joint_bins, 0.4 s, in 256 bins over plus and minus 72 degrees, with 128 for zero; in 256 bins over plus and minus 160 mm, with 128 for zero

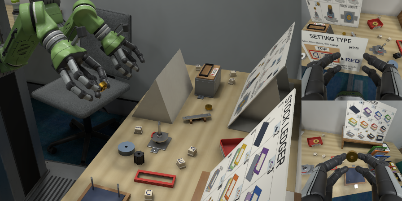R joints 23 -32 73 93 152 95 -139, 542 -390 310, 76 -31 -58, -18 -94 28, 23, tips 19 -18 147, 18 21 147, -18 17 146, -18 -17 146. L joints -38 -16 41 102 118 111 -95, 507 6 185, 68 2 -73, 3 -100 0, 54, tips 18 35 146, 18 -35 147, -18 -35 146, -18 35 146. Torso joints 729. Base. Camera 896 -1098 741, -25 82 -51, 96 27 -3

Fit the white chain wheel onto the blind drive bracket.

128 128 128 128 128 128 128 16 128 128 128 128 128 128 128 129 128 128 127 128 152 116 128 141 140 120 121 110 128 128 128 128 128 128 128 128 128 128 128 128 128 128 128 128
